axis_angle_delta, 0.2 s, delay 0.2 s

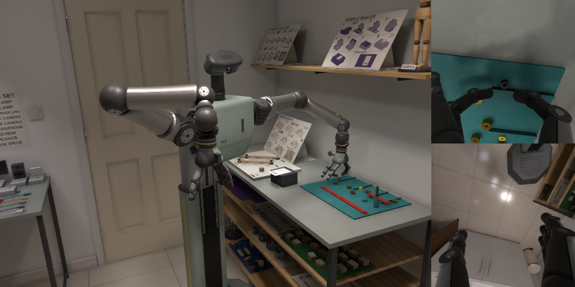R 378 -346 351, 0 -1 -100, 0 100 -1, 126, tips 0 -75 145, 23 74 147, 0 74 147, -23 74 147. L 238 742 36, -1 -4 -100, 33 94 -4, 31, tips 0 25 128, 23 -102 129, 0 -23 130, -23 -102 129. Base. Camera 1197 -1017 800, -73 63 -27, 66 75 -5

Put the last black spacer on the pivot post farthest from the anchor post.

right position: 0.0 0.0 0.0
left position: 0.1 0.0 -2.8; rotation: 0.28 -0.49 -0.82 0.6; gripper: 3.0; thumb: 0.0 0.1 0.0; middle: 0.0 0.0 0.0; ring: 0.0 0.0 0.0
base: 0.0 0.0 0.0
